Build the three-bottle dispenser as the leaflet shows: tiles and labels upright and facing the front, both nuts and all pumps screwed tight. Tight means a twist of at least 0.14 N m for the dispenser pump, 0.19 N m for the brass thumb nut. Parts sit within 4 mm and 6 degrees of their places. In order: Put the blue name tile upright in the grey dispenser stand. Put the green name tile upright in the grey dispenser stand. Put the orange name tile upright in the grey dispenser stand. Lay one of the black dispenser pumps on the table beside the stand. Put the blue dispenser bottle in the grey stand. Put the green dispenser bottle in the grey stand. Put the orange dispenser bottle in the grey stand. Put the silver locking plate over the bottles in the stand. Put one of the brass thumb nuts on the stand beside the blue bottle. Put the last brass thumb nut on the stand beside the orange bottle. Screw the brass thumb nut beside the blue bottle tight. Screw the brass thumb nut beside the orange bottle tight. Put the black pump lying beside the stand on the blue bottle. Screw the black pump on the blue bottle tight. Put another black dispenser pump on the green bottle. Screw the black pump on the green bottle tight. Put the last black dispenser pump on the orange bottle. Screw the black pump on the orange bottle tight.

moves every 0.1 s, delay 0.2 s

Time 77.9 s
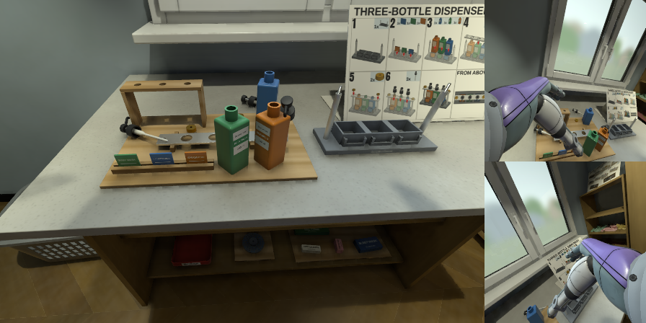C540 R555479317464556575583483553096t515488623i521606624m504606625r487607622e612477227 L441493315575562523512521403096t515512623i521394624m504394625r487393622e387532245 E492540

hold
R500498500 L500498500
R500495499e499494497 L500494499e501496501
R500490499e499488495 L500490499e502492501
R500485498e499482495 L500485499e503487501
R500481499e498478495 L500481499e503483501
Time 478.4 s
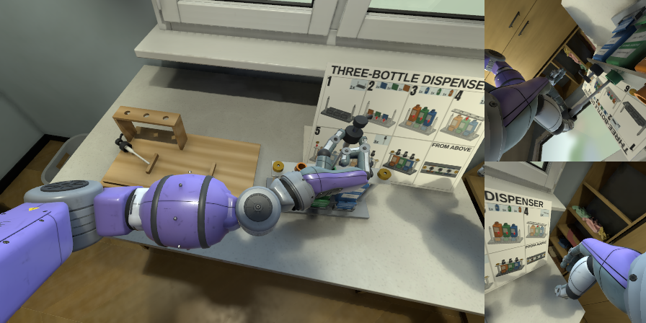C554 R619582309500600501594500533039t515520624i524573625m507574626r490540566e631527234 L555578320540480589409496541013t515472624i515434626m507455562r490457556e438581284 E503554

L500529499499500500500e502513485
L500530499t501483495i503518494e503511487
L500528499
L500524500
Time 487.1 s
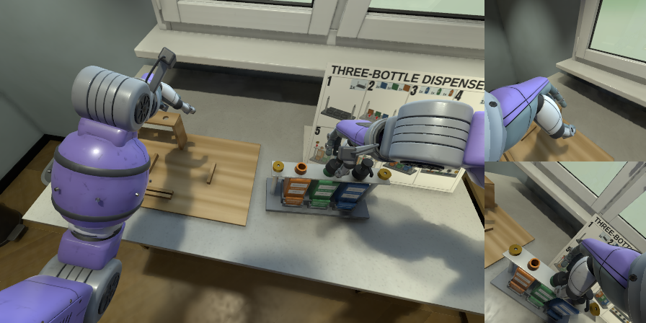C554 R555598322500600500499500600041t515519624i523575625m507575626r490540566e622534264 L471582351546578542567500426027t515482624i515424626m507456574r490460566e442597262 E503554

hold
hold
Rt500505500i500495500m500494500
hold
Rt500505500i500495500m500494500
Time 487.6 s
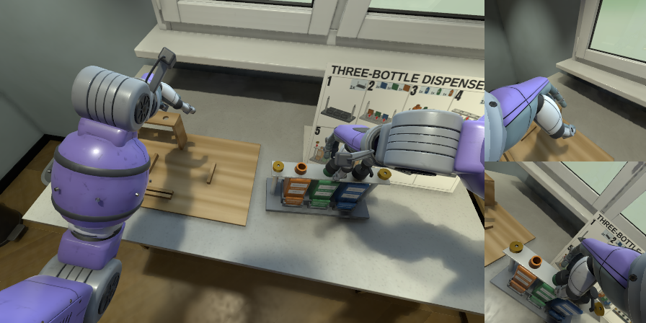C554 R555600322500600500499500600041t515519624i523575625m507575626r490540566e621535264 L471581351546578542567500426027t515482624i515424626m507456574r490460566e442597262 E503554

Rt500505500i500495500m500494500
Rt500504500i500495500m500494500
Rt500499500i500495500m500499499
R500499500500496500500i500495500
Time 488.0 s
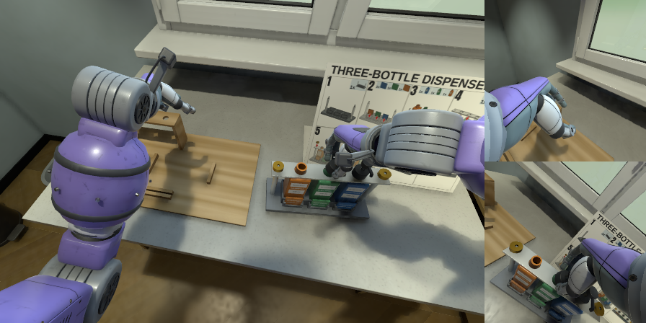C554 R555600322500600500499500600028t515524625i523568625m507568626r490540566e621535264 L471582351546578542567500426027t515482624i515424626m507456574r490460566e442597262 E503554

R500498500500488500500i500495500
R500498500500484501500t500502500i500499500
R500498500500484501500t500508498i500499499m499497499r500500499
R500500500500484500500t501512498i499497499m499495499r500500497e504493493
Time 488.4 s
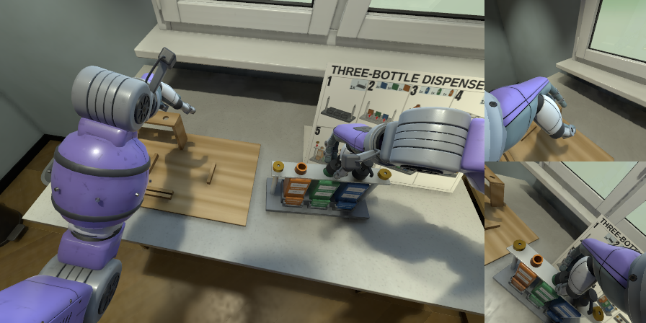C554 R555599322500600500488500599028t515522625i524563626m507567625r490540566e622535262 L471582351546578542567500426027t515482624i515424626m507456574r490460566e442597262 E503554

R500502500500483500500t501509498m500496499
R500503500500481500500t500509498i499496499m500495498r500500497
R500504499500478500500t500510498i500495499m500493498r500500497
R500504499500478500500t500512497i500495498
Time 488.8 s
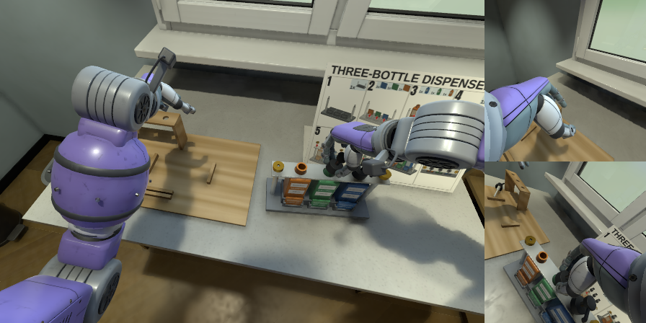C554 R555600322500600500464500593025t516526624i523563625m506567625r490540563e624532259 L471582351546578542567500426027t515482624i515424626m507456574r490460566e442597262 E503554

R500504500500479501500t500513497i499494498m500493498r500500497
R500504500500485501500t500515496m500492498
R501503500500493500500r500501497
Rm500493498
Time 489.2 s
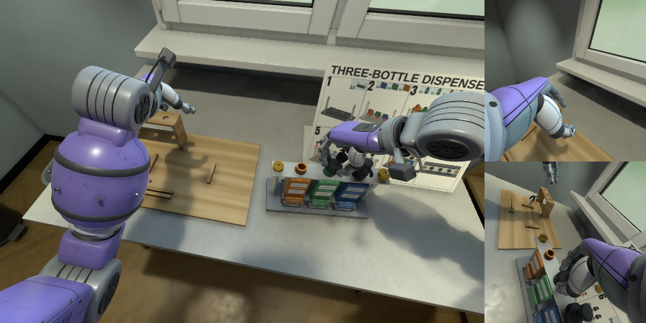C554 R555600322499600501438499578023t516525624i524562625m506566625r490540560e625531257 L471582351546578542567500426027t515482624i515424626m507456574r490460566e442597262 E503554

Rt498515496r500501498
R500503499499500500500
hold
Rt497515496r500501499
R500500500500500500500
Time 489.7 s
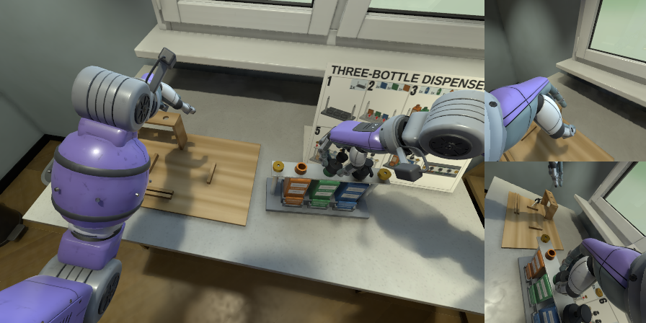C554 R555600322499600501435499576023t517526624i523562625m506566625r490541557e625531257 L471582351546578542567500426027t515482624i515424626m507456574r490460566e442597262 E503554

hold
hold
hold
hold
